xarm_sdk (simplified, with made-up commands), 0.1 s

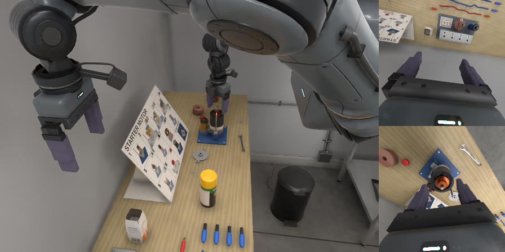R 318 -327 156, 0 0 -100, -83 56 0, 69. L 518 322 479, 0 0 -100, 0 100 0, 94. Base. Camera 256 654 797, 15 -78 -60, -99 -17 -3
right.set_servo_cartesian([317.9, -326.6, 155.6, 179.9, -0.1, -124.2])
right.set_gripper_position(621)
left.set_servo_cartesian([518.1, 321.8, 478.8, -180.0, 0.2, 180.0])
left.set_gripper_position(850)
base.move(0.0, 0.0, 0.0)

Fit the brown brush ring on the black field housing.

right.set_servo_cartesian([318.5, -330.2, 191.6, 179.9, -0.1, -124.2])
right.set_gripper_position(693)
left.set_servo_cartesian([518.1, 321.5, 479.1, -180.0, 0.2, 180.0])
base.move(-0.1, 0.0, 0.0)
